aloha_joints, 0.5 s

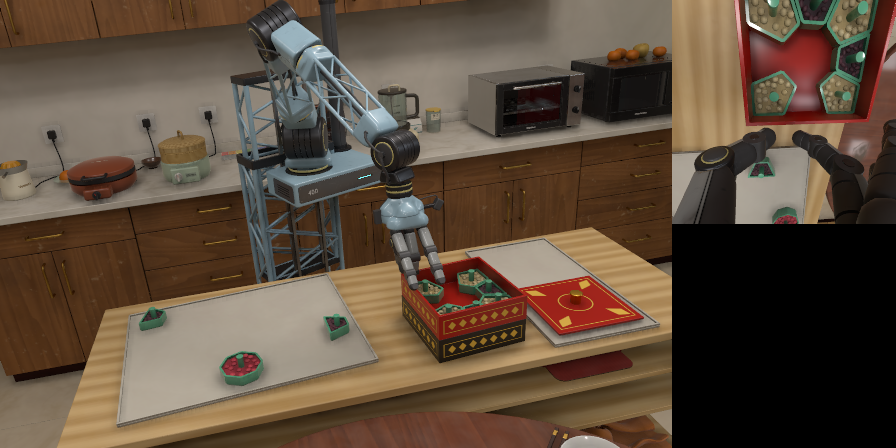R joints 40 39 40 99 -34 47 33, 755 -146 163, 11 -2 -99, 94 -32 11, 21, tips 0 -23 176, 30 124 157, 0 21 178, -30 125 157. Torso joints 483. Base. Camera 1674 -870 782, -79 47 -39, 54 84 -9
[0.706, 0.687, 0.695, 1.734, -0.595, 0.814, 0.579, 0.14, 0.000, -0.023, 0.176, 0.030, 0.124, 0.157, 0.000, 0.021, 0.178, -0.030, 0.125, 0.157, 0.483, 0.000, 0.000, 0.000]

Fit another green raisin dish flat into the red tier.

[1.039, 0.702, 0.791, 1.839, -0.447, 0.685, 0.419, 0.14, 0.000, -0.023, 0.176, 0.030, 0.125, 0.157, 0.000, 0.021, 0.178, -0.030, 0.124, 0.157, 0.483, 0.000, 0.000, 0.000]
